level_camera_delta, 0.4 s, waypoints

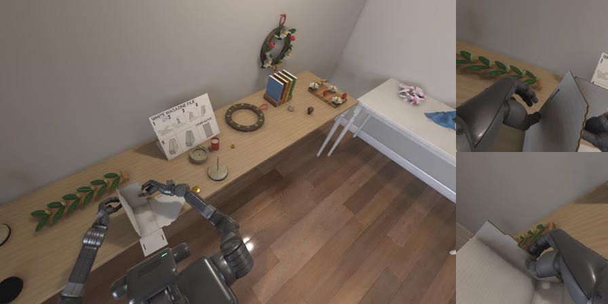R -418 1047 537, -83 19 -53, -54 0 84, 0, tips 15 40 124, 24 53 125, 7 52 125, -10 43 56, -22 42 51. L -505 1036 484, 46 53 71, 84 0 -55, 17, tips 15 -31 124, 24 -63 125, 6 -63 125, -10 -41 66, -22 -39 60. Base. Camera 1961, 3 78 62, 100 -4 0

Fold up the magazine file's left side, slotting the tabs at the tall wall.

R500506500500500499501t498524489i498492497m498482488r500499500l501499501 L504500502500500500501t502501500i500500500m499500499r500500499l500500500 B500500500
